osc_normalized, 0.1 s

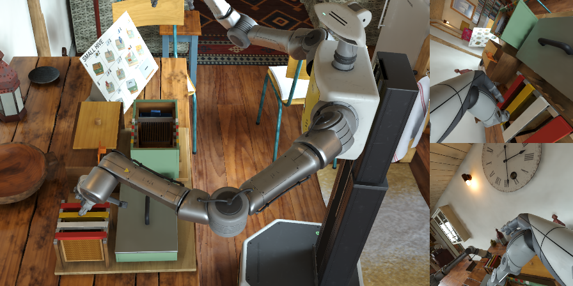R 604 -222 571, -15 92 -37, 96 23 18, 104, tips 9 -10 133, 25 112 135, 7 113 135, -11 113 131. L 789 371 183, 41 10 -91, -16 99 3, 11, tips 15 -31 135, 16 -70 136, 7 -47 80, -11 -44 71. Base. Camera 381 1365 1379, 2 -75 -67, -99 -9 6

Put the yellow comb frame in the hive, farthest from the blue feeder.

[0.000, 0.000, 0.000, 0.000, 0.000, 0.000, -1.00, 0.000, 0.000, 0.000, 0.000, 0.000, 0.000, 0.000, 0.000, 0.000, 0.000, 0.000, 0.000, 0.005, 0.000, -0.033, 0.000, 0.000, 0.000, 0.79, 0.000, 0.000, 0.000, 0.000, 0.000, 0.000, 0.000, 0.000, 0.000, 0.000, 0.000, 0.000, 0.000, 0.000, 0.000]
